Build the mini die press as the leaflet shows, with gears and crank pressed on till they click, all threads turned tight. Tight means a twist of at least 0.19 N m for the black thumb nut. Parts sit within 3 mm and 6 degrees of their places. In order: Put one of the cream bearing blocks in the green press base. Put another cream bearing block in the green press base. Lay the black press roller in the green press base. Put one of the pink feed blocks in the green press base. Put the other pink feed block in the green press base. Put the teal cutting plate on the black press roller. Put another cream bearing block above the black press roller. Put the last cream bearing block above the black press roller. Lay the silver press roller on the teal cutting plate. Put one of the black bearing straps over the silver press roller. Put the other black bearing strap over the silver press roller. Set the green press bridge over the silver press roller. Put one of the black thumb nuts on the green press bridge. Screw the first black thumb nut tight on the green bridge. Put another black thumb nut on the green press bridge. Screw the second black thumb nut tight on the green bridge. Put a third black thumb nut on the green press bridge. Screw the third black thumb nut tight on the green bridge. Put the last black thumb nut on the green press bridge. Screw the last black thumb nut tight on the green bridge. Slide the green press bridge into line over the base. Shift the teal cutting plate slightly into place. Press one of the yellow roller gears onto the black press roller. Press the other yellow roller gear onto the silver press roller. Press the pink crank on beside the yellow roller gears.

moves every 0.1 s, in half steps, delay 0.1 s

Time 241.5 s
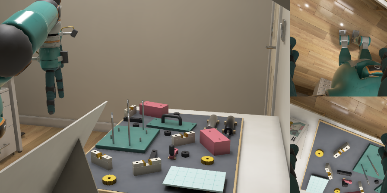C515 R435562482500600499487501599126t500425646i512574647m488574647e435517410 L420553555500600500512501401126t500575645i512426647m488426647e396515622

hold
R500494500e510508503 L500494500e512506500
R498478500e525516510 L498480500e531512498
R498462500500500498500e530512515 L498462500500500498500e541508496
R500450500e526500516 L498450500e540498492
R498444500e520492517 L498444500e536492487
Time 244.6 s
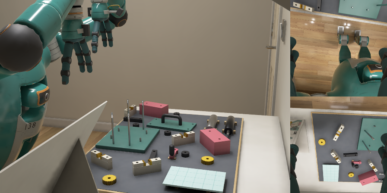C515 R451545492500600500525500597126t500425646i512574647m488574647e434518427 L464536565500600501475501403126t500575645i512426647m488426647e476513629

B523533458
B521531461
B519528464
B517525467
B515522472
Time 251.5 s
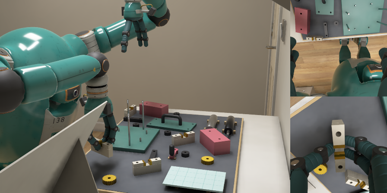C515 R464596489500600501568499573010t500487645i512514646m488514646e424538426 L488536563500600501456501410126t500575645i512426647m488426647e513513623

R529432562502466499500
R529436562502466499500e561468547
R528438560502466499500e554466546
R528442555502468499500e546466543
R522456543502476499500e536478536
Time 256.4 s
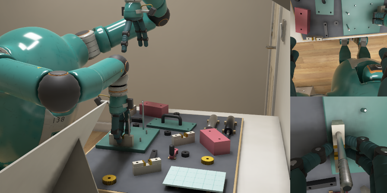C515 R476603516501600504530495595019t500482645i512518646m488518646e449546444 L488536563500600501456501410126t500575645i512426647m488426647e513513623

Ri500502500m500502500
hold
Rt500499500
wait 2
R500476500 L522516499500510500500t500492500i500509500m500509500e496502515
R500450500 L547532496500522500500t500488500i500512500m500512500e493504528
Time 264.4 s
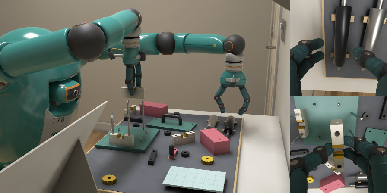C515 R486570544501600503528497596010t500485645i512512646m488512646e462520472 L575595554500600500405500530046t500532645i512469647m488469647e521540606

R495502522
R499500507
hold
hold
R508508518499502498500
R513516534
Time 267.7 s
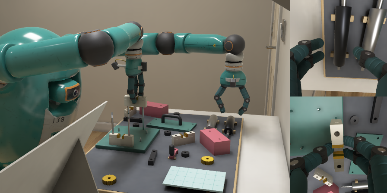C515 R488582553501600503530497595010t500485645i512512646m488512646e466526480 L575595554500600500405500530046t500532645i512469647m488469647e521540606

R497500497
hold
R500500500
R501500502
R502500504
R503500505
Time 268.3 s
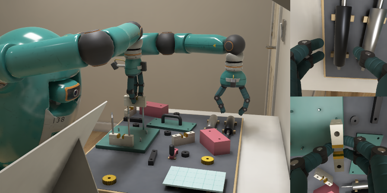C515 R488582552501600503531497595010t500485645i512512646m488512646e466526479 L575595554500600500405500530046t500532645i512469647m488469647e521540606

hold
hold
hold
R500500500
hold
R500502500
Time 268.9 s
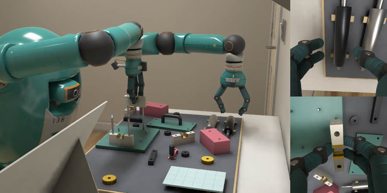C515 R488582553501600503531497595010t500485645i512512646m488512646e466526480 L575595554500600500405500530046t500532645i512469647m488469647e521540606

hold
R500502500
hold
hold
R498522501
R498546501
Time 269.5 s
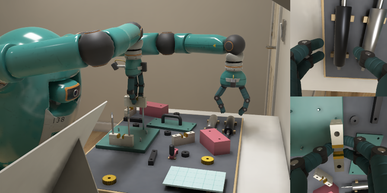C515 R488582553501600503531497595010t500485645i512512646m488512646e466527479 L575595554500600500405500530046t500532645i512469647m488469647e521540606

R500558500e504526498
R500560500e503524503
R500560500
R500556500
R500544500
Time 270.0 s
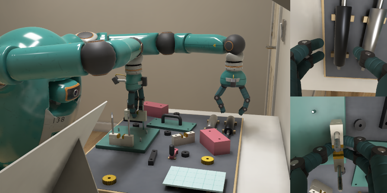C515 R488598553501600503531497595010t500485645i512512646m488512646e467535479 L575595554500600500405500530046t500532645i512469647m488469647e521540606

R500528500
R500514500
hold
hold
hold
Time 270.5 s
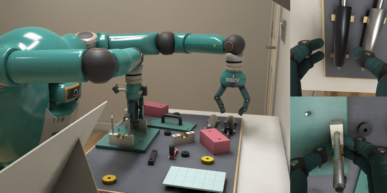C515 R488603553501600503531497595010t500485645i512512646m488512646e467538479 L575595554500600500405500530046t500532645i512469647m488469647e521540606

Rt500510496i500491497m500491497
Rt500499500i500499500m500499500
Rt500499500i500501500m500501500
Rt500498500i500503500m500503500
Rt500497500i500504500m500504500
Rt500495500i500507500m500507500
hold
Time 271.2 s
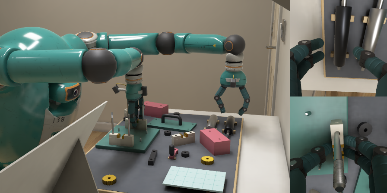C515 R488603553501600503531497595020t500480646i512517647m488517647e467538479 L575595554500600500405500530046t500532645i512469647m488469647e521540606

hold
hold
hold
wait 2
R500476500
R500448500
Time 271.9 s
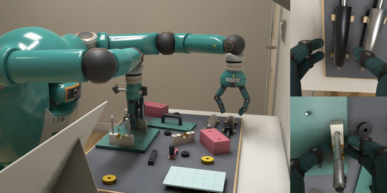C515 R488602552501600503531497595026t500478646i512521647m488521647e467537479 L575595554500600500405500530046t500532645i512469647m488469647e521540606

R500422500
R500408500
R500400500e492440502
R499400494
R494412468
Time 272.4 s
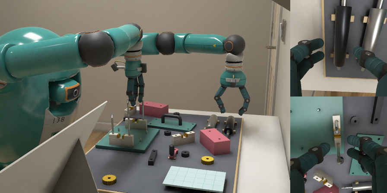C515 R488577552502600503531497595026t500478646i512521647m488521647e465523479 L575595554500600500405500530046t500532645i512469647m488469647e521540606

R487432438
R484460413498500501500
R483484402
R483496396e454500411
R483496396
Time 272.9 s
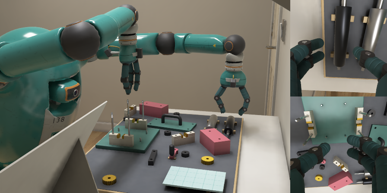C515 R484567529502600502531497595026t500478646i512521647m488521647e456520459 L575595554500600500405500530046t500532645i512469647m488469647e521540606

R481496397498500501500
R479498397
R482494398496500502500
R482494398
R483496397
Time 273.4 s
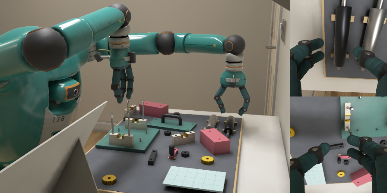C515 R479566505501600501531499595026t500478646i512521647m488521647e443521442 L575595554500600500405500530046t500532645i512469647m488469647e521540606

R483496396
R482496400498500501500e425496453
R483496411e432496463
R488496431498500501500
R493496451
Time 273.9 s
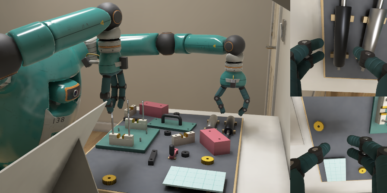C515 R474565479500600501531499595026t500478646i512521647m488521647e424522428 L575595554500600500405500530046t500532645i512469647m488469647e521540606

R495498476
R498500492
hold
hold
L496520502501502502500
L493540503501504502500
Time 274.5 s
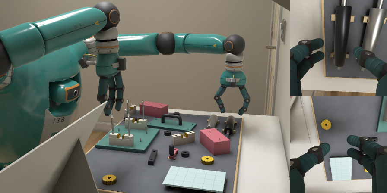C515 R473565474500600500531500595026t500478646i512521647m488521647e419523426 L575595554500600500405500530046t500532645i512469647m488469647e521540606

L493548503
L495544504
L499540503
L498534501
L500518500
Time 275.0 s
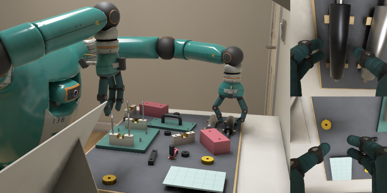C515 R473565474500600500531500595026t500478646i512521647m488521647e419523426 L573606555499600500405499532046t500532645i512469647m488469647e521546608

hold
hold
L500500500t500496500i500505500m500505500
Lt500495500i500506500m500506500
Lt500495500
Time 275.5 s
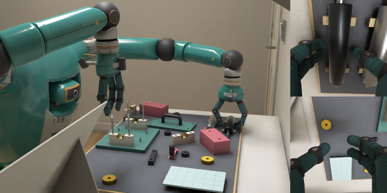C515 R473565474500600500531500595026t500478646i512521647m488521647e419523426 L573609555499600500405500532040t500529646i512472647m488472647e521547607

Lt500495500i500506500m500506500
Lt500495500i500506500m500506500
Lt500495500i500506500m500506500
Lt500495500i500506500m500506500
Lt500499500i500502499m500502499
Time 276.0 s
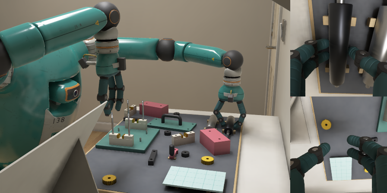C515 R473565474500600500531500595026t500478646i512521647m488521647e419523426 L573609555499600500405500532028t500523646i512478647m488478647e521547607

Lt500490497i500509497m500508497
Lt500480492i500516494m500516494
Lt500474487i500522491m500522491
Lt500475488
Lt500475488i500522491
Lm500522492
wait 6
L500472500
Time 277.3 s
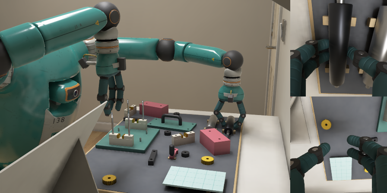C515 R473565474500600500531500595026t500478646i512521647m488521647e419523426 L573609555499600500405499532024t500520645i512480647m488480647e521547607

L497442499
L487418495
L468410493
L439426486
L414450480
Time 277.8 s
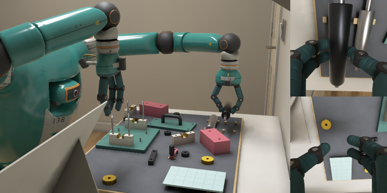C515 R474565474500600500531500595026t500478646i512521647m488521647e419523426 L569591554500600500405500532024t500520645i512480647m488480647e521540610

L399464476
L399464476
L398464475
L399464476
L396464475
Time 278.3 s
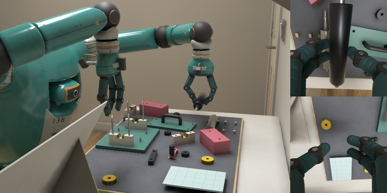C515 R473565474500600500531500595026t500478646i512521647m488521647e419523426 L539581548500600500405500532024t500520645i512480646m488480647e519534618

L396464475
L398462475e500476485
L398464475e500474480
L397464477
L397464477
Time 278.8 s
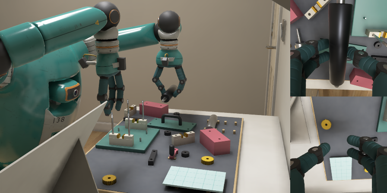C515 R473565474500600500531500595026t500478646i512521647m488521647e419522426 L512572542500600500405500532024t500520645i512480646m488480647e519528614

L399464476
L398466475498498501500
L396472475
L401486477e493472442
L433530485501500502500
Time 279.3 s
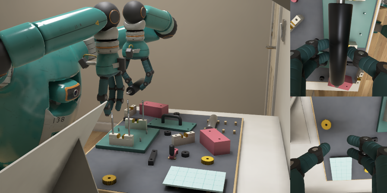C515 R473565474500600500531500595026t500478646i512521647m488521647e419523426 L484565536500600500405501531024t500520645i512480646m488480647e518522600

L468574493
L490586498
L498572501
L500560500
L500554500
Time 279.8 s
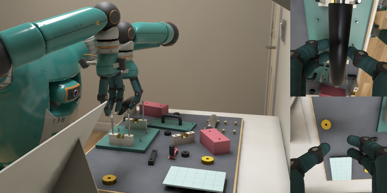C515 R474565474500600500531500595026t500478646i512521647m488521647e419523426 L480584535500600500405500531024t500520645i512480646m488480647e520532597

L500548500
L500540500
L501522502
hold
L500498500
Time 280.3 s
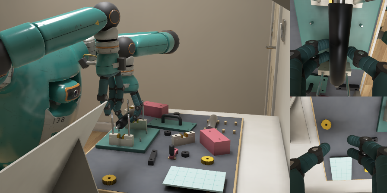C515 R473565474500600500531500595026t500478646i512521647m488521647e419523426 L480592535499600500405499531024t500520645i512480646m488480647e520538598

hold
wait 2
L505510502502500499500
L511522504
L511524504502502499500e501506506
L505518502
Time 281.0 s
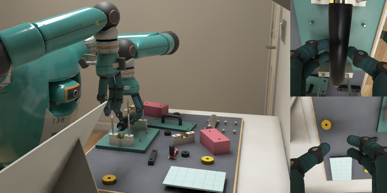C515 R473565474500600500531500595026t500478646i512521647m488521647e419523426 L481595535500600501405500531024t500520645i512480646m488480647e521539598

L500512500499500498500
L498512501
L500506500
L500502500
hold
